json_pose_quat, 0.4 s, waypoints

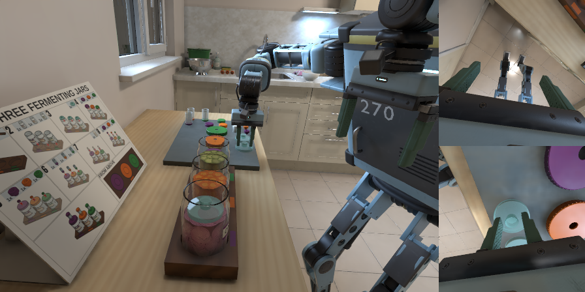R 315 -362 44, 1 0 -100, 92 -40 1, 36. L 336 107 244, 0 0 -100, 0 -100 0, 110. Base. Camera 725 355 396, -36 -84 -41, -93 37 5
{"right": {"position": [0.315, -0.362, 0.044], "rotation": [0.002, 0.836, 0.549, 0.002], "gripper": 0.036}, "left": {"position": [0.336, 0.107, 0.244], "rotation": [0.001, 1.000, -0.001, 0.002], "gripper": 0.110}, "base": [0.000, 0.000, 0.000]}

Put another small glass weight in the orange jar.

{"right": {"position": [0.315, -0.363, 0.043], "rotation": [0.002, 0.836, 0.549, 0.003], "gripper": 0.000}}
